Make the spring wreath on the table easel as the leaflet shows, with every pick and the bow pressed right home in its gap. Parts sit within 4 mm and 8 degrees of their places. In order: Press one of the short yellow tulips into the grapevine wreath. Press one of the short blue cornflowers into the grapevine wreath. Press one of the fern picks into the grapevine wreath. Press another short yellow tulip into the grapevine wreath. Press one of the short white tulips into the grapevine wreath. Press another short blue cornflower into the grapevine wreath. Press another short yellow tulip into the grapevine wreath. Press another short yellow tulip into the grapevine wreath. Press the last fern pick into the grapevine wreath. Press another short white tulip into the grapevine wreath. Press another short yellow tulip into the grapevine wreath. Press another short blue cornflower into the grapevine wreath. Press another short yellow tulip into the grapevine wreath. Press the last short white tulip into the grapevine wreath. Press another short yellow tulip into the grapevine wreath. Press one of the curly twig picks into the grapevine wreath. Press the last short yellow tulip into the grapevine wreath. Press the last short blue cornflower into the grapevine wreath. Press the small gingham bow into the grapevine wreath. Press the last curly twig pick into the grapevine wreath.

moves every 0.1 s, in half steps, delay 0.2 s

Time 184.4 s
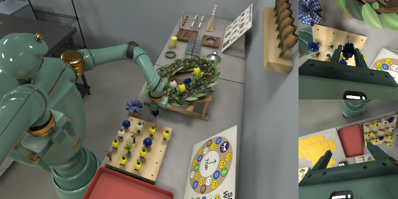C549 R429643318500600500534500594110e394614260 L503715410500600500595500467038e471660475

L498412529498500495497
L500426547496500492500
L500442568497500490500
L503468584497500490500
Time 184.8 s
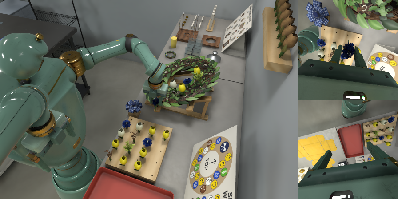C549 R429643318500600500534500594110e394614260 L503696413502600499594497467036e470651478

L502490592498500489497
L502502597496500488500
L501504596495500485500
L501506596495500485500
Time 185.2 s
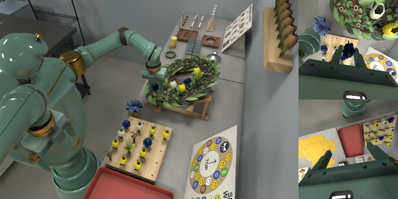C549 R429643318500600500534500594110e394614260 L503688429510599496594489467035e459650491

L499508600497500486500
L502506599497500486500
L502506597497500486500
L502508597495500485500
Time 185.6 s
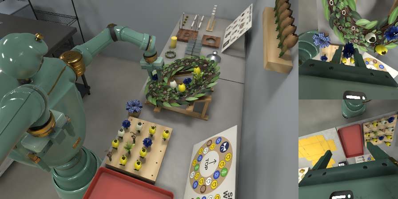C549 R429643318500600500534500594110e394614260 L503689450520598492592479468034e442651504

L502510599495500485500
L502510599496500488500e431506519
L502510597497500490500
L505510596497500490500
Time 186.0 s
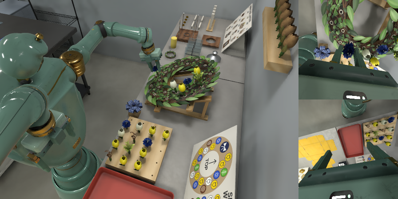C549 R429643318500600500534500594110e394614260 L504691470530595489589468469034e425650511

L507510596499498491500
L509510595498498493500
L512514590500500496500
L514522578e504510500
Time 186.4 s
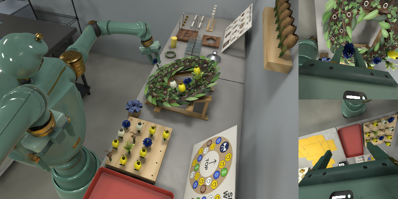C549 R429643318500600500534500594110e394614260 L505693490536592487587462470034e415651513

L518530560
L521536542
L521538525
L519536513
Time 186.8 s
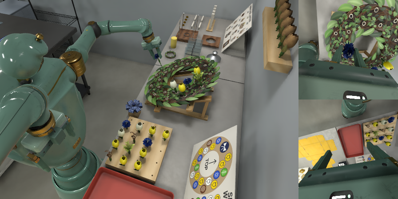C549 R429643318500600500534500594110e394614260 L508698507538592486586460470034e415653512

L518534504
L513528500
L508520496
L503510497
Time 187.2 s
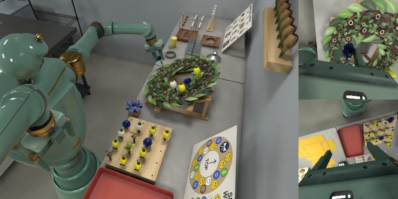C549 R429643318500600500534500594110e394614260 L512706511538592486586460470034e419653512

hold
L500500500
hold
hold
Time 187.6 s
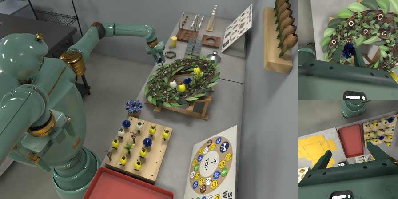C549 R429643318500600500534500594110e394614260 L513709510538592487586460470034e420653512

L500502500498500499500
L501504498
L503508499496502500500
L503510497
L503510497497502501500
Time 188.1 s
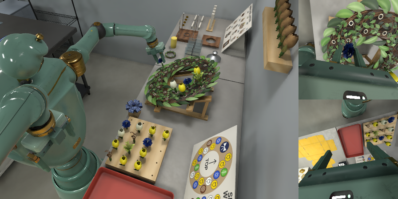C549 R429643318500600500534500594110e394614260 L514710510538591486586459470034e421653512

L503508497
L503506499
L503508499
L503510499
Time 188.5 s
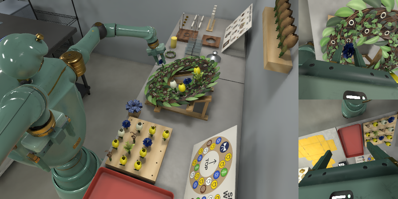C549 R429643318500600500534500594110e394614260 L514712510537591484586460469034e422653511

L503508499
L503508499
L503508497
L503510497
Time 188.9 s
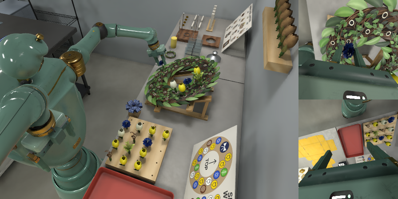C549 R429643318500600500534500594110e394614260 L515714509537591484586460470034e423653511

L503510497
L503510499
L504510500
L504512500
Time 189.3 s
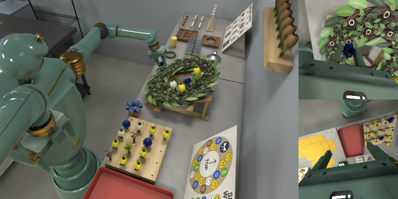C549 R429643318500600500534500594110e394614260 L516716509537591484586459470034e424653511

L504512500
L505512498
L505512498
L505514498500500500497
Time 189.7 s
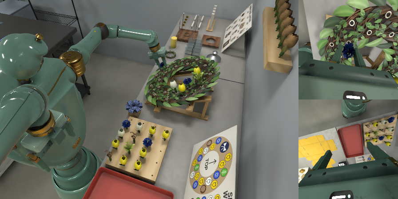C549 R429643318500600500534500594110e394614260 L517717509537591484586459470034e425654510

L505516498
L500500500500500500500
hold
hold
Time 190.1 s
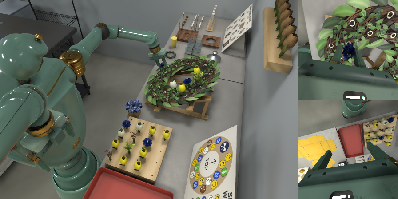C549 R429643318500600500534500594110e394614260 L517719509538591484586459470033e426654510

hold
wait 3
L498498499
L499502497
L501506498
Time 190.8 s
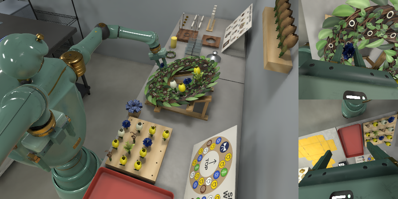C549 R429643318500600500534500594110e394614260 L517719509537591484586459470033e426654510

L501508498
L503512497
L505514498
L505514498
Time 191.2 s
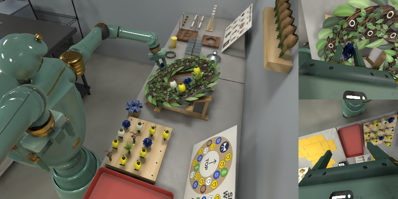C549 R429643318500600500534500594110e394614260 L517719509538591484586459470033e426654510

L503514497499500502500
hold
hold
hold
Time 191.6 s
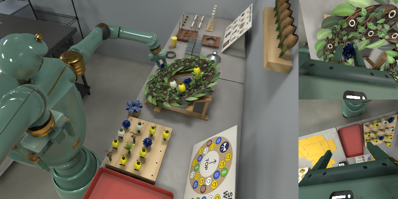C549 R429643318500600500534500594110e394614260 L518721508538591484586459470033e427654510

L503510499
L504512500
hold
hold
hold
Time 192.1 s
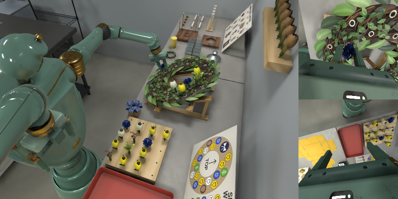C549 R429643318500600500534500594110e394614260 L519721508538591484586459470033e428654510

L500504500
L500504500499500502527
hold
hold
hold
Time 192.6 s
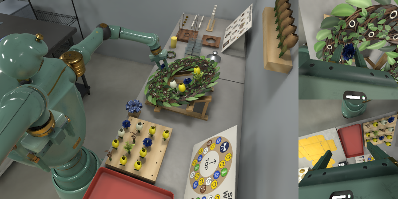C549 R429643318500600500534500594110e394614260 L519722508537591484586460470054e428654509

L498498499
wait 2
L496492500
L492484504
L488472504
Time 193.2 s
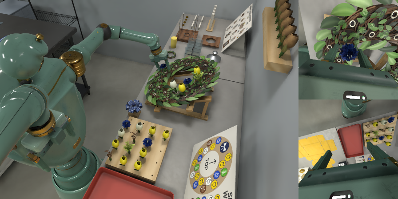C549 R429643318500600500534500594110e394614260 L519722508537592484587460470059e429654509

L483462506
L478450507
L474440507
L468430499
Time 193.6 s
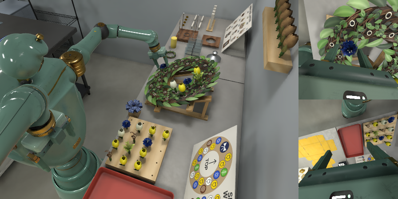C549 R429643318500600500534500594110e394614260 L516716509537591484587460470059e425653510

L463424486
L464434459
L470450431501502503500e475498504
L477468413500502504500
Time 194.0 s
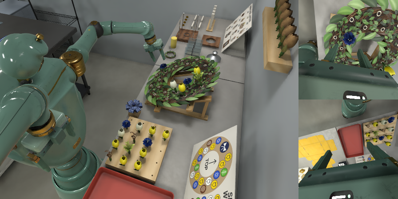C549 R429643318500600500534500594110e394614260 L509701508537591484586459470059e417652512

L482482406500500504497
L482492399502500507500
L480496399502500507497
L480496399501502509500
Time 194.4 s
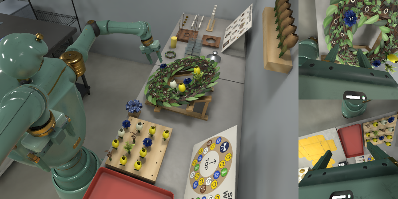C549 R429643318500600500534500594110e394614260 L504695490535592485587462470056e414651513

L481494401501500509500
L483492402503500510500
L483492402503500510500
L484492400503502510500
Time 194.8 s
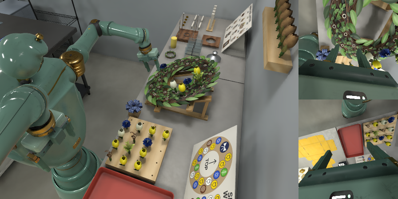C549 R429643318500600500534500594110e394614260 L501694470530594487589467469054e419649512

L485494403503502510500
L486494401503500510500
L485496403505500510500
L485500403504500512500e590510452
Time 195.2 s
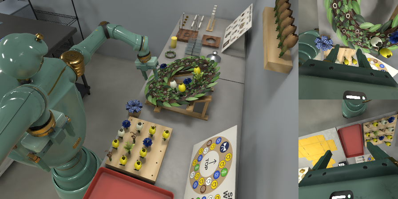C549 R429643318500600500534500594110e394614260 L497693450524597490591474468054e433650508

L485504403504500512500
L485508403505500510500
L484512405505500510500
L484516406502500511500
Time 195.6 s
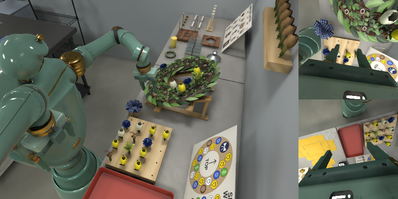C549 R429643318500600500534500594110e394614260 L494693429516598493593483467054e451652498

L482520406502500511500
L480524405503500510500
L482524406503500510500
L484526406503500510500
